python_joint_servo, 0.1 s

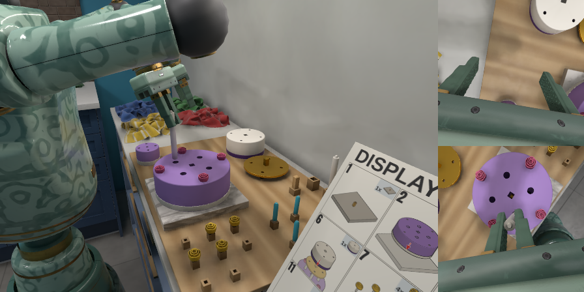R joints 110 17 -92 127 -139 132 -79, 354 -77 214, 31 -26 -92, -64 -77 0, 13. L joints 123 46 -115 127 -125 87 -119, 447 190 192, 34 3 -94, 9 -100 0, 91. Torso joints 342. Base. Camera 256 -721 431, 29 87 -40, 95 -32 -1
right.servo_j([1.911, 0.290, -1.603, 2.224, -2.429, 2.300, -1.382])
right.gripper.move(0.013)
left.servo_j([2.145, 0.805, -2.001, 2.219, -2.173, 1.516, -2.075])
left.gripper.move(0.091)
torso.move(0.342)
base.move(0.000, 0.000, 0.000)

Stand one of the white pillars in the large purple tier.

right.servo_j([1.898, 0.289, -1.617, 2.228, -2.442, 2.289, -1.369])
right.gripper.move(0.000)
